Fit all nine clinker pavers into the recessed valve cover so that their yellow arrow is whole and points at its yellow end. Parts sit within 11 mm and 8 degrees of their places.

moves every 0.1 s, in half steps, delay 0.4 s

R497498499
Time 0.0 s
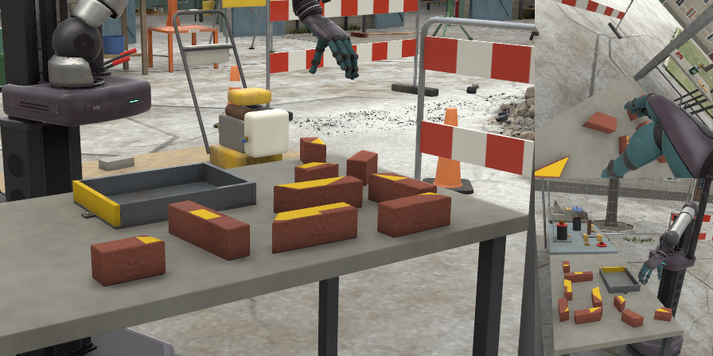C514 R540571778500600500579500439096t515488623i521606624m504606625r487607622l472604602e436487812

hold
Ri501500500r500489501l500498501
Ri502500500m501500500r500458494l502476507
Ri502500500m502500500r502437467l506446496
Rm502500500r503450448l507439468
Rr502477457l505462455
Rl501489465
Rl500500486
Rr500500498l500502495
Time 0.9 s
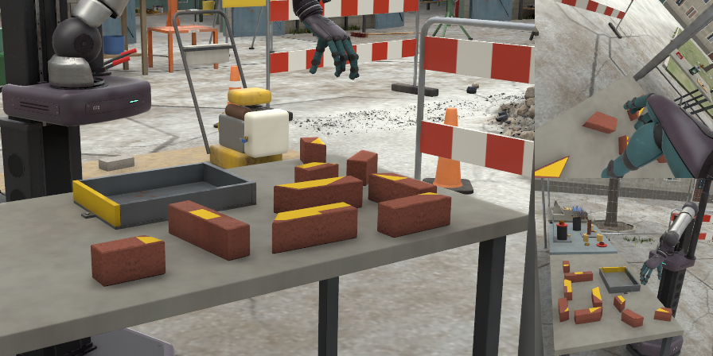C514 R541571778500600500579500439096t515488623i523605624m505606625r488562613l474576609e436488812

R496492500r500500498l500501497
R496478500r500500498e501482502
R496462501r500500498e501464502
R498452501l501500499e503452501
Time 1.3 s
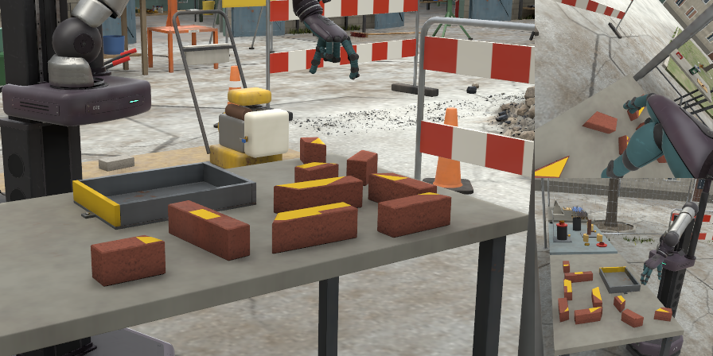C514 R541571778500600500579500439096t515488623i523606624m506606625r490539570l478538563e436488812

R498456501e503456501
R497470499r500501499e503472501
hold
Rr500501499
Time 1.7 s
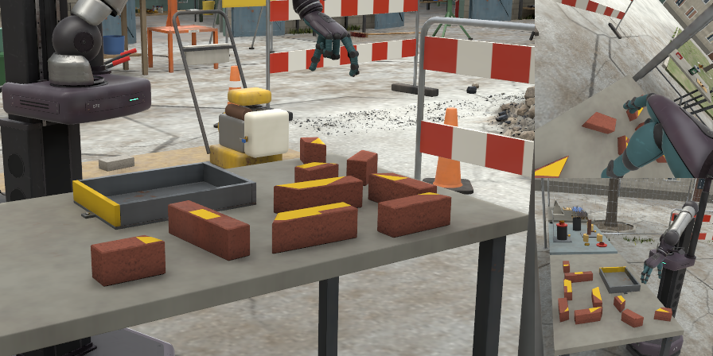C514 R540568778500600500579500439096t515488623i523606624m506606625r490539568l478539560e436485812

hold
hold
R511510483500494500500t500509501i500488501m500491500
R527526466500486500500t500512501i500485501m500488500
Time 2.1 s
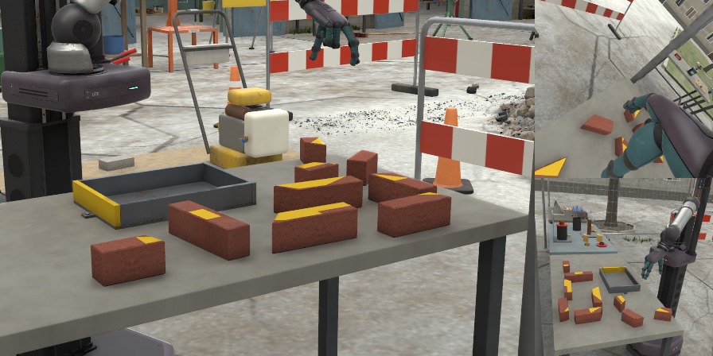C514 R541563778500600500579500439096t515488623i523606624m506606625r490540567l479539560e436479812

R558556434500474500500t500513501i501487500m500488500
R579584411500466500500t500512500i501489500m500488500
R580604409501466497500t500511500i500495500m500488500
R566618423501472497500t500505500i500495500m500495500
R539622452501482497500t500501500i500499500
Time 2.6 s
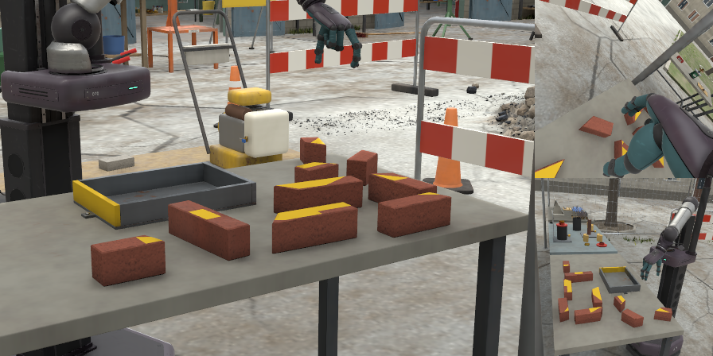C514 R543565775500600500581500442082t515498624i523592625m506597625r490540566l479539560e438480810

R517624478t500507500i500495500m500497500r500500499l500500499
R504620494t500502500i500499500m500497500l500499500
R498612501t500508500i500495500m500495500r500500499l500500499
R497590499t500498500i500501500m501500500r500500501l500500501
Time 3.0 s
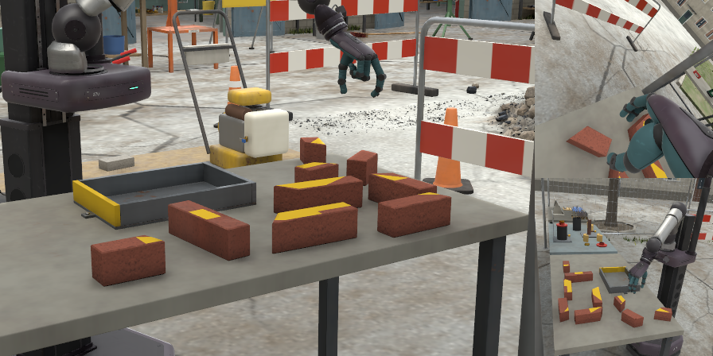C514 R556582761499600500590501457062t515508624i524585625m506586625r490540566l479539560e452489794

R496564500t500498500m500501500
R497534499
hold
Rr500500499
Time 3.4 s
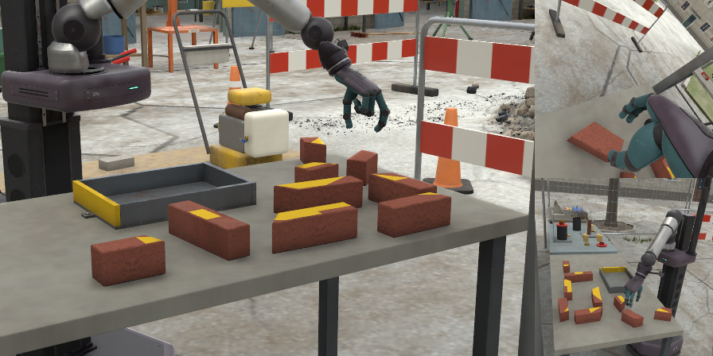C514 R557602760500600500592500460053t515514624i524581625m506582625r490540566l479539559e460499790

hold
hold
hold
hold
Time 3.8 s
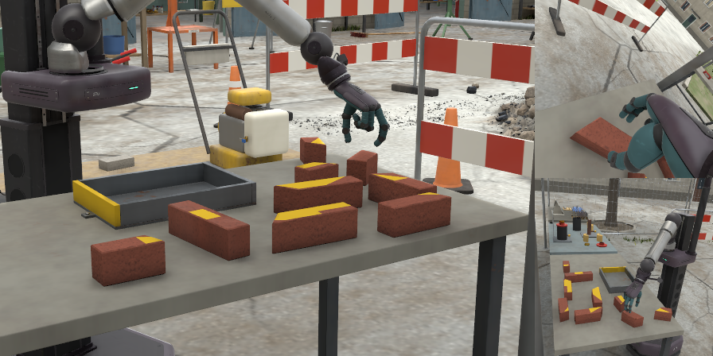C514 R557608760500600500592500460058t515511624i524583625m506583625r490540567l479539560e463503790

R494496500
R494494500
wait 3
R498506501
R500514500
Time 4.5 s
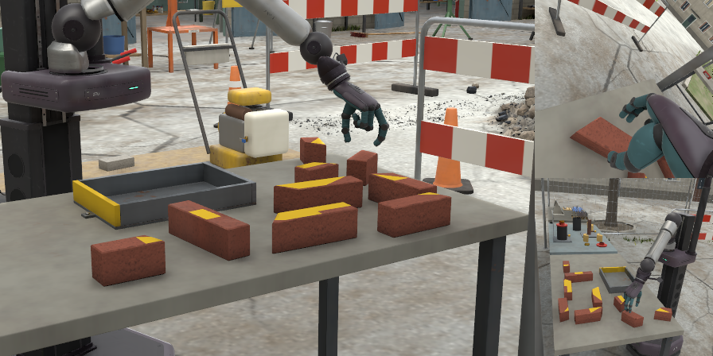C514 R557608760500600500591500460058t515511624i524583625m506584625r490540566l479539560e463503790

R500528500
R500538500
R500544500
R498544501
R497532499
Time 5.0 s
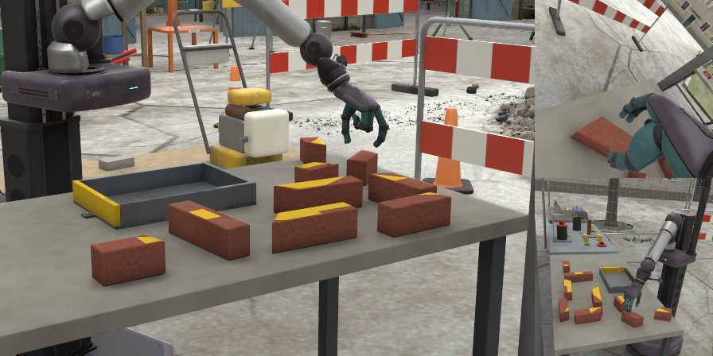C514 R557609760500600500592500460058t515511624i524583625m506584625r490540566l479539560e463504790

R496520500t500506500i500494500m500494500
R497508499t500512500i500488500m500488500
R498504501t500512500i500488500m500488500
Rt500511500i500501500m500498500
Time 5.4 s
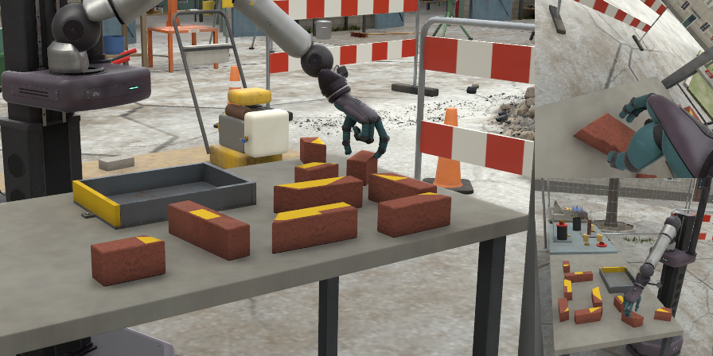C514 R558616760500600500591500460058t515511624i524583625m506584625r490540566l479539560e465508790

Rt501511498i499495499m500495498r500500499l500500499
Rt502524494i498488497m500489496r500500497l501500497
Rt503532490i498481496m500482494
Rt503532490r500500497l501501497
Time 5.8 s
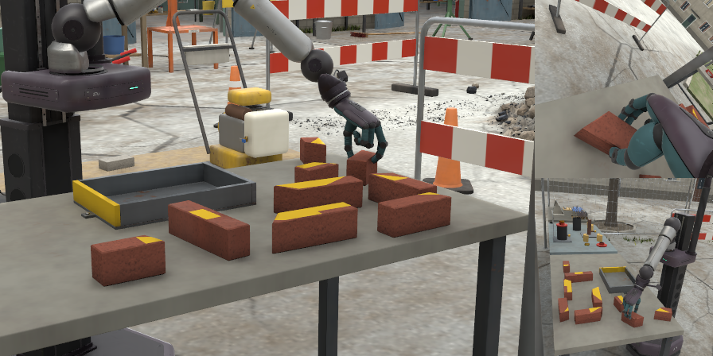C514 R558618760500600500591500460044t515517625i524576626m506576626r490540566l479539560e466510790

Rt503533490i498480496m499481495r500500497l501500497
Rl500500498
Rr500500497l500500498
R496494500
R496484500t503534489i499481496m500482494r500501497l500501498
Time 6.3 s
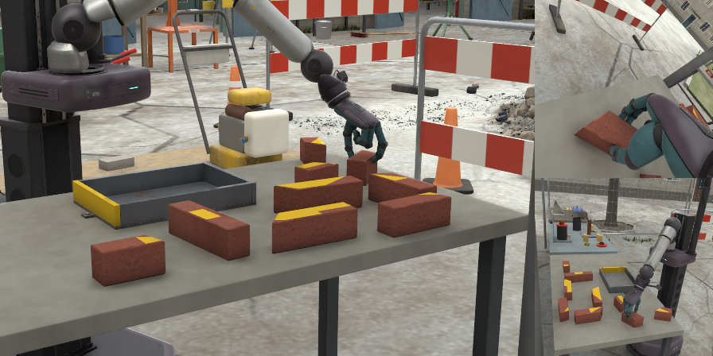C514 R558619760500600500591500460042t515519624i524576625m507576625r490540562l479540556e466510790

R490460497
R485428495r500501498l500501498
R463402488499504498500
R431394477500508500500
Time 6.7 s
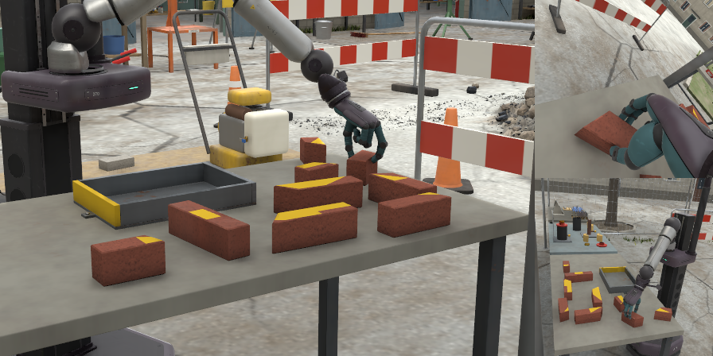C514 R558618760500600500591500460042t515519625i523576625m506576626r490540559l479540554e466510790

R394412466500512500500r500501499l500501499
R369438455500516500500
R351466448500518500500
R344482447501518502500r499502499
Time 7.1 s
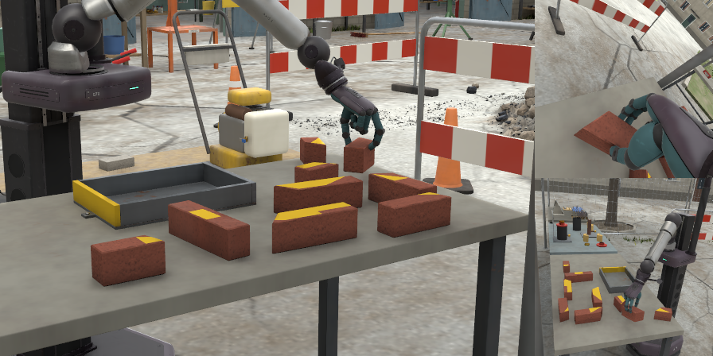C514 R554608759500600500591500459042t515519625i524575626m507576626r490541557l478541552e463503790

R342490448501518502500
R340494446501518502500
R340496446500520500500
R340496446500520500500
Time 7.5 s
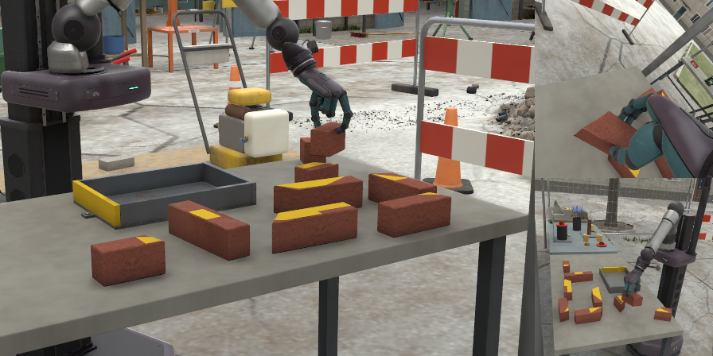C514 R534599752501600500587499451042t515519625i524575626m507576626r490542556l478542551e451488790

R342496448500518500500
R342496446501518502500
R340496448501518502500
R340496448501518502500
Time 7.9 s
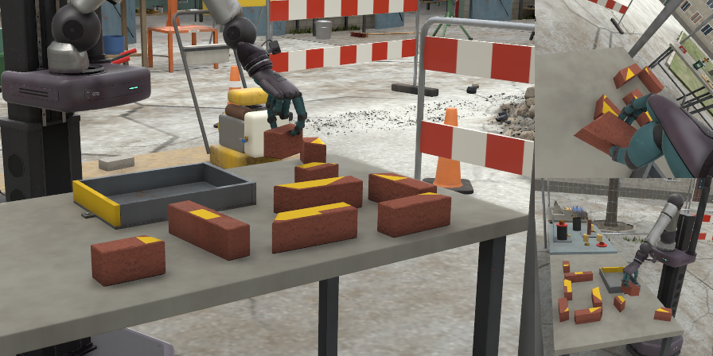C514 R508599743500600500581500442042t515519625i524575626m507576626r490543556l478542551e441478787

R340496448500518500500
R342496448500518500500
R342496448500518500500
R342496448501520502500
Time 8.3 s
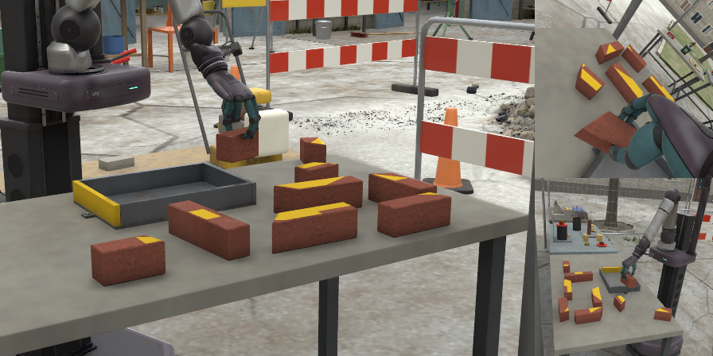C514 R482599735500600500575500434042t515519625i524575626m507576626r490543556l478542551e431471781

R340496448501520502500
R340496448500520500500
R345500449500518500500
R353508452500516500500
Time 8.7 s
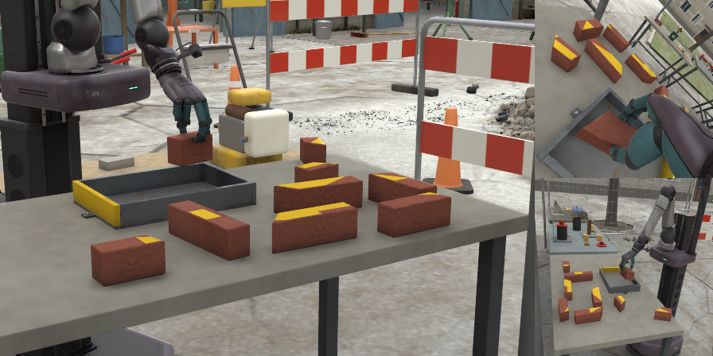C514 R457599726501600500568500426042t515519625i524575626m507576626r490543556l478542551e419466773

R373518459501514502500
R403526471501512502500
R439524481
R469516491
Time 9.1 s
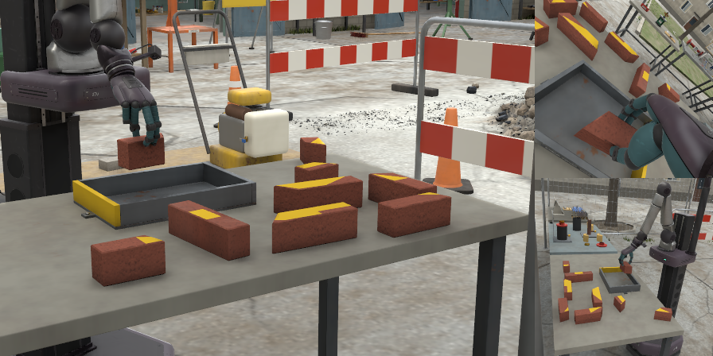C514 R431599718501600500559500419042t515519625i524575626m507576626r490543556l478542551e408464765

hold
hold
hold
hold
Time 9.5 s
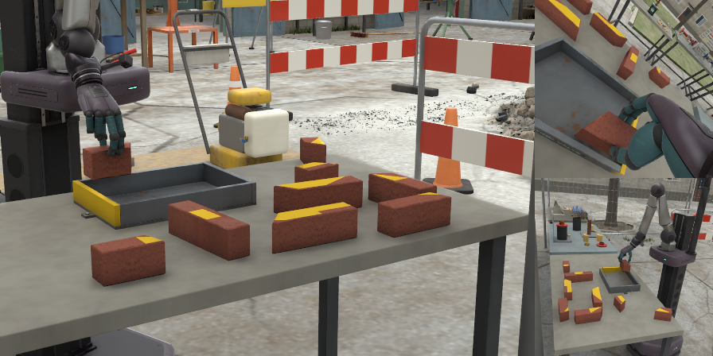C514 R416603713500600501554501416042t515519625i524575626m507576626r490543556l478542551e404466754

hold
Rt504534489
R501496502
hold
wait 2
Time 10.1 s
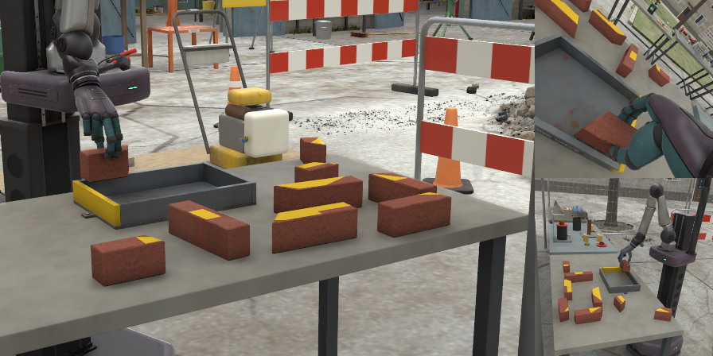C514 R415604712500600501554501416042t515519625i524575626m507576626r490543556l478542551e405467752

hold
R499500498499500498500
R499504496497500499500
R499514496
R499522498
R498530501
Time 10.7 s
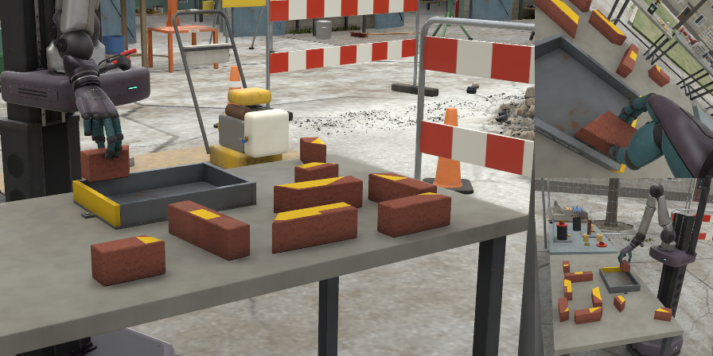C514 R416604712500600500554501416042t516519625i524575626m507576626r490543556l478542551e405467752

R496534501
R494536502e537540451
R493534505
R493528505
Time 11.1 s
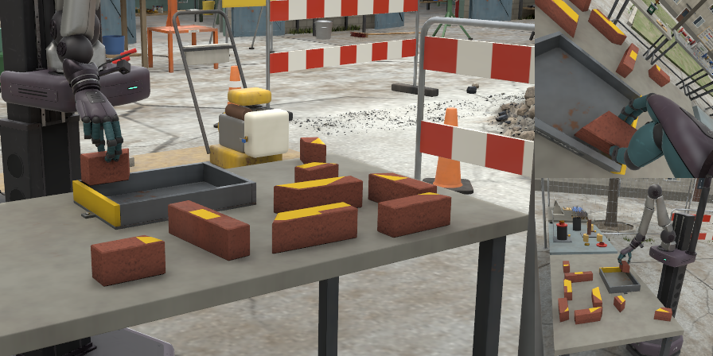C514 R416606712500600500554500416042t516519625i524575626m507576626r490543556l478542551e407469749

R495522504
R494514502
R496512501t502526493i498486497m499487496
R498508501t501509498i499495499m500495499
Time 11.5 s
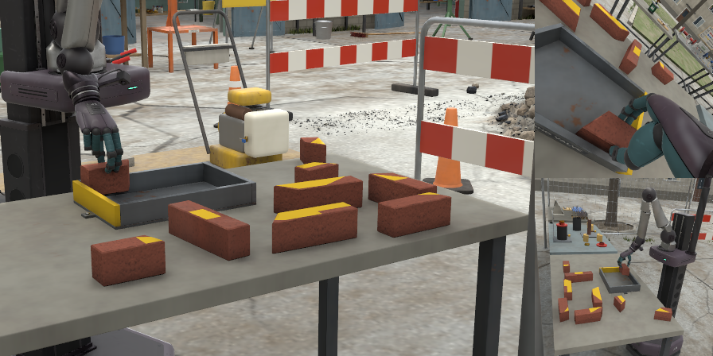C514 R415613712500600499554500416042t516519625i524575626m507576626r490543556l478542551e413475740

Rt500499500i500501500m500501500
Rt500497500i500503500m500503500
R499498503t500496500i500505500m500505500
Rt500494500i500506500m500506500r500498504l501498503
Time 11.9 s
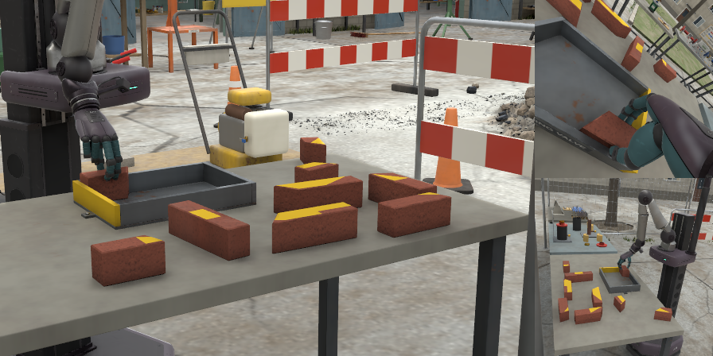C514 R415616712500600499554499416042t516519625i524575626m506576626r490543556l478542551e416480736

Rt500496500i500503500m500503500l500499503
Rt499499500i500499500m500499500r500498507l501498505
Ri500498500r500500504l500499503
Rt500502500r500500502
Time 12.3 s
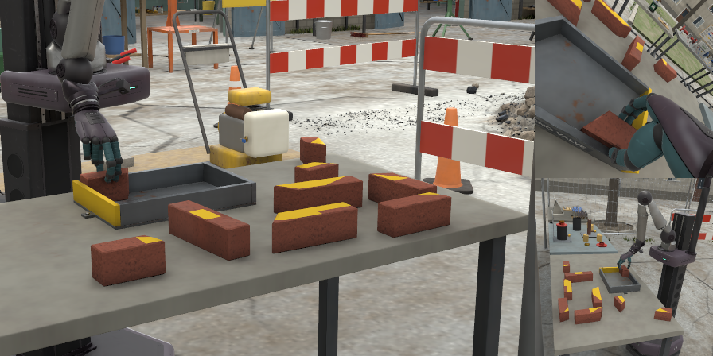C514 R415617712500600499554499416049t516515625i524579626m506579626r490543556l478542551e416480735

Rt500501500r500500502l500500502
R498490501t500501500r500500502
R498476501r500500502
R496466501r500500502l501500501
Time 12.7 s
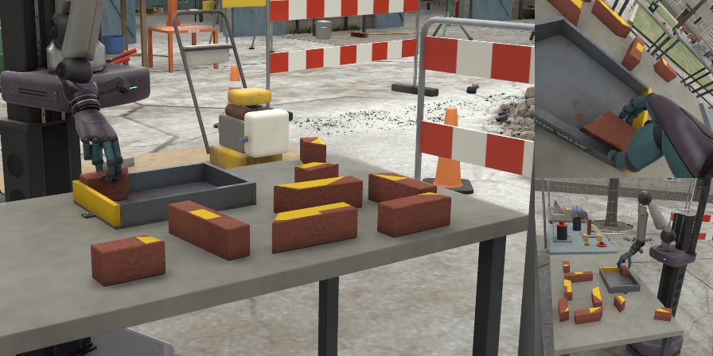C514 R415617712500600499554499416054t515512624i524581626m506581626r490541562l478540556e416480735

R496464501l501500501
R497464503
R498456501l500500501
R500454500
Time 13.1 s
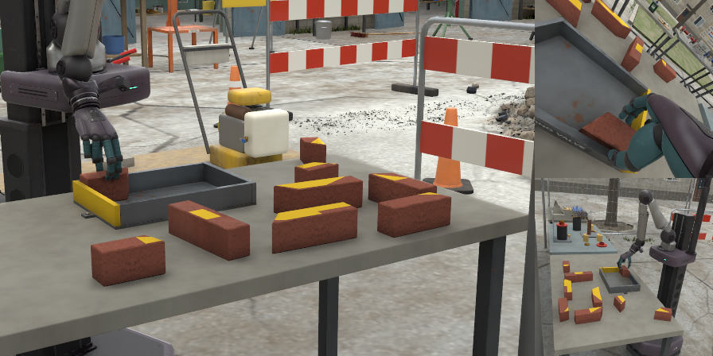C514 R415615712500600499554499416052t515513624i524580626m506580626r490541564l478540558e415479737

R498460501
R499472503r500499500
hold
hold
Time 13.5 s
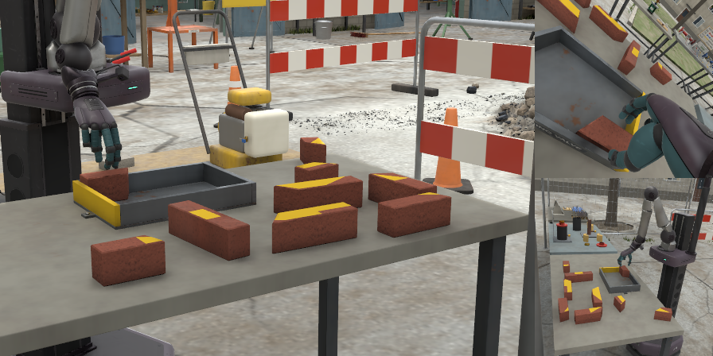C514 R414609712500600499554499416052t515513624i524580626m506580626r490541566l478539559e411472744

hold
hold
B504502500
B514507500
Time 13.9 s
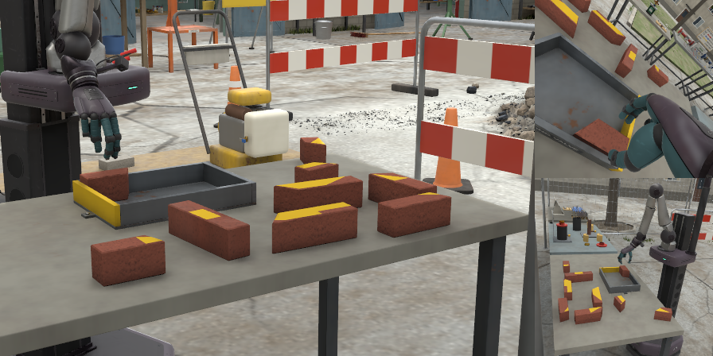C514 R414604712500600499554499416052t515513624i524580626m506580626r490540566l478539559e406467752

B529515500
B542521500
B549525500
B548525500
B542522500
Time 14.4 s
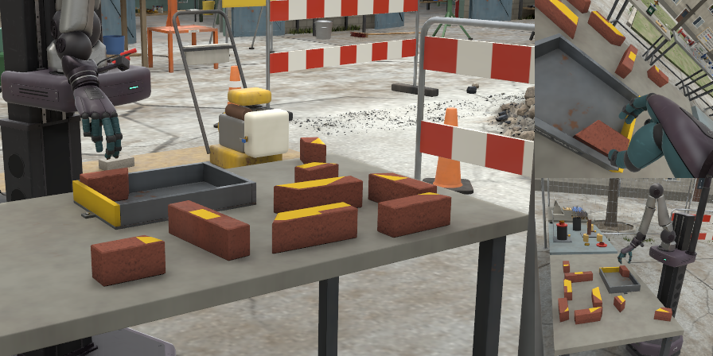C514 R416604712500600499554499416052t515513624i524580626m506580626r490540566l478539559e408467751

B530515500
R494498500 B514507500
hold
hold
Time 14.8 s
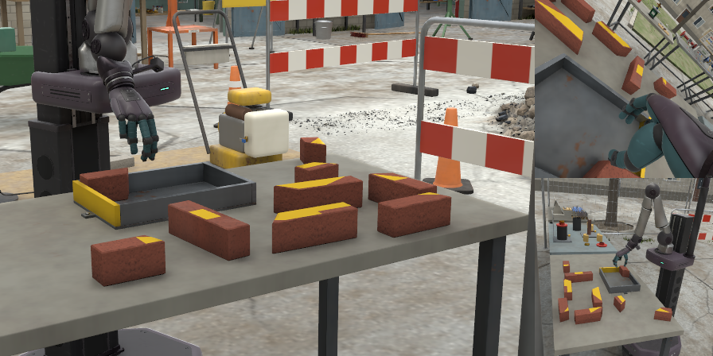C514 R437604708500600499554500416052t515513624i524580626m506580626r490540566l478539559e428467747

hold
hold
hold
hold
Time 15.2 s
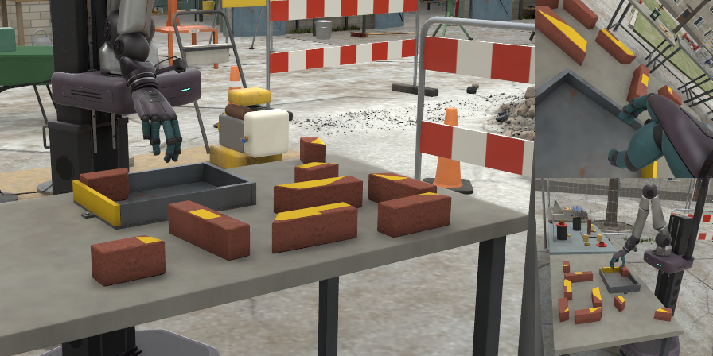C514 R446604706500600499554500416052t515513624i524580626m506580626r490540566l478539559e437467746

hold
R499496498t500497500i500503500m500503500
R502494495500496500500
R507494480500484500500
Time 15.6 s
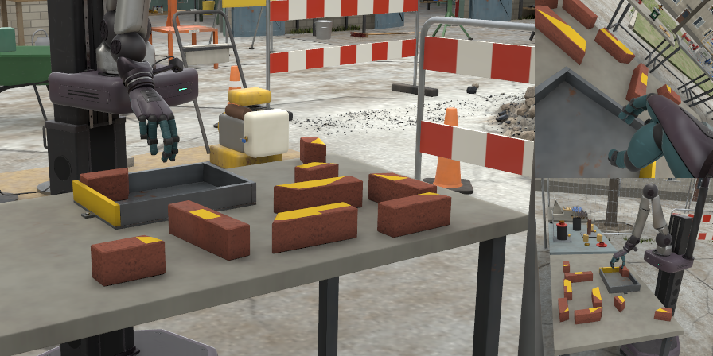C514 R446604706500600499554499416052t515513624i524580626m506580626r490540566l478539559e437467746

R516496464500472500500
R525498439500454500500
R535498420500440500500
R540498405500430500500
